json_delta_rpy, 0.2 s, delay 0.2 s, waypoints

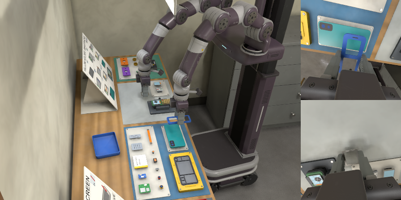R 556 -12 34, -1 0 -100, -13 -99 0, 36. L 486 318 98, 0 0 -100, -14 -99 0, 46. Base. Camera 955 1364 1070, -24 -76 -61, -96 29 1

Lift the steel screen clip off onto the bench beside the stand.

{"right": {"position": {"x": 0.0, "y": 0.8, "z": -19.6}, "rotation": {"roll": -0.3, "pitch": 0.1, "yaw": 0.0}, "grip": 0.01}, "left": {"position": {"x": -0.2, "y": 0.4, "z": -0.1}, "rotation": {"roll": 0.0, "pitch": -0.2, "yaw": 0.0}, "grip": 0.38}}
